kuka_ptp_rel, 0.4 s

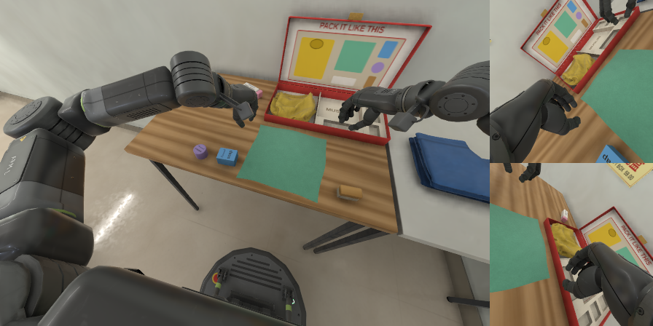R joints 101 57 -86 107 80 -48 9, 566 -176 115, 21 5 -98, 70 69 19, 17, tips 15 31 124, 21 63 125, 4 63 126, -13 63 122, -28 65 109. L joints 92 48 -73 121 57 -73 46, 513 118 120, 16 0 -99, -88 45 -14, 18, tips 15 -30 125, 21 -63 126, 4 -63 125, -12 -64 121, -28 -66 109. Torso joints 186. Base. Camera 147 19 455, 53 16 -83, 24 -97 -4

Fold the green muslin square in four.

R: PTP_REL {A1 0.72, A2 -1.26, A3 -2.42, A4 8.55, A5 -15.33, A6 -8.17, A7 27.98}
R: GRIP(16.6)
L: PTP_REL {A1 -1.62, A2 -3.28, A3 -1.34, A4 0.04, A5 -4.05, A6 -4.74, A7 9.04}
L: GRIP(17.4)
